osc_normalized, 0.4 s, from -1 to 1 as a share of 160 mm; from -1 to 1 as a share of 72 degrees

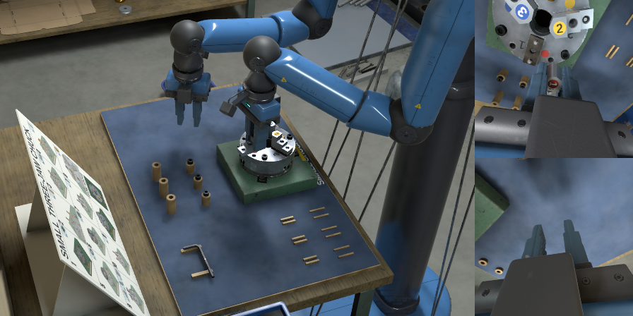R 447 -170 91, -1 1 -100, 87 -50 -1, 28. L 355 14 146, 0 0 -100, -20 98 0, 20. Base. Camera 892 1208 1250, -29 -69 -66, -93 35 4

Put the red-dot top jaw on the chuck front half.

[0.014, -0.003, -0.025, 0.000, 0.000, 0.000, 0.41, -0.118, -0.195, -0.039, -0.001, -0.001, -0.134, 1.00, 0.000, 0.000, 0.000]
